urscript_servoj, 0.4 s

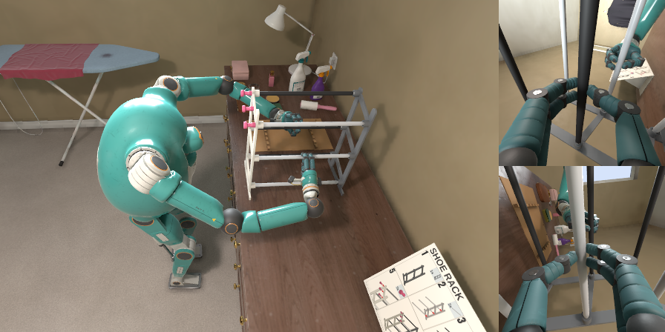R joints 58 24 -2 56 116 -80 -75, 603 -67 250, 6 99 8, 5 -8 100, 8, tips 0 -14 144, 12 12 146, -12 12 146. L joints 70 52 -72 70 -146 -59 -123, 599 86 290, 23 -89 40, -2 -42 -91, 8, tips 0 14 145, 12 -11 146, -12 -12 146. Torso joints 471. Base. Camera 270 -914 1105, 9 69 -72, 100 -8 4
servoj([1.0140, 0.4104, -0.0319, 0.9848, 2.0201, -1.4005, -1.3053]) # right
rq_move(238) # right
set_thumb([0.000, -0.014, 0.144]) # right
set_index([0.012, 0.012, 0.146]) # right
set_middle([-0.012, 0.012, 0.146]) # right
servoj([1.2266, 0.9117, -1.2489, 1.2170, -2.5406, -1.0380, -2.1534]) # left
rq_move(238) # left
set_thumb([0.000, 0.014, 0.145]) # left
set_index([0.012, -0.011, 0.146]) # left
set_middle([-0.012, -0.012, 0.146]) # left
set_torso([0.471])
set_base([0.000, 0.000, 0.0000])

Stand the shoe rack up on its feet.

servoj([1.0058, 0.3912, -0.0267, 0.9268, 2.0129, -1.4252, -1.4111]) # right
rq_move(255) # right
set_thumb([0.000, 0.022, 0.120]) # right
set_index([0.012, -0.020, 0.128]) # right
set_middle([-0.012, -0.018, 0.129]) # right
servoj([1.1991, 0.8629, -1.2508, 1.1433, -2.5672, -1.1040, -2.1963]) # left
rq_move(255) # left
set_thumb([0.000, -0.024, 0.120]) # left
set_index([0.012, 0.020, 0.128]) # left
set_middle([-0.012, 0.020, 0.128]) # left
set_base([0.000, 0.000, 0.0003])
